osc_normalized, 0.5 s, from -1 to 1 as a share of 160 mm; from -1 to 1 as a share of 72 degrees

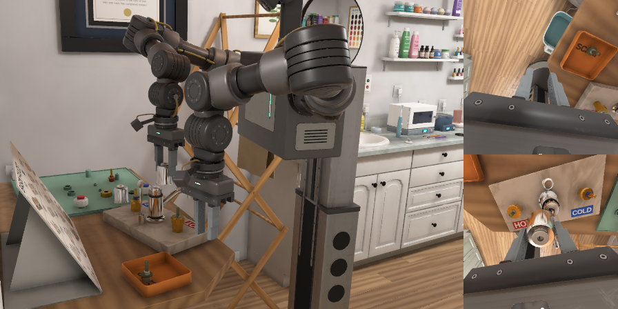R 406 -8 189, 0 0 -100, 43 -90 0, 47. L 402 375 165, 0 0 -100, 43 -90 0, 28. Base. Camera 663 1221 550, -34 -91 -24, -94 34 3

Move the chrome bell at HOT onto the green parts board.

[0.357, -0.623, -0.075, 0.000, 0.000, 0.000, 0.33, 0.000, 0.000, 0.000, 0.000, 0.000, 0.000, 0.49, 0.000, 0.000, 0.000]
